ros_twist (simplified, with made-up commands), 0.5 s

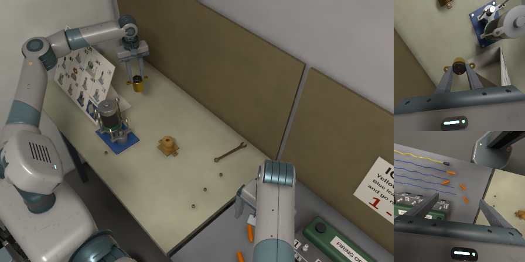R 424 -428 317, 0 0 -100, 0 100 0, 128. L 679 419 190, 1 0 -100, -93 37 0, 39. Base. Camera 12 -585 1202, 47 45 -76, 69 -72 1

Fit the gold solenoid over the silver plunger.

right_twist: {linear: {x: 0.000, y: 0.000, z: 0.000}, angular: {x: 0.00, y: 0.00, z: 0.00}}
right_gripper: {position: 0.128}
left_twist: {linear: {x: -0.163, y: -0.087, z: 0.137}, angular: {x: -0.01, y: 0.00, z: 0.24}}
left_gripper: {position: 0.000}
cmd_vel: {linear: {x: 0.000, y: 0.000}, angular: {z: 0.000}}
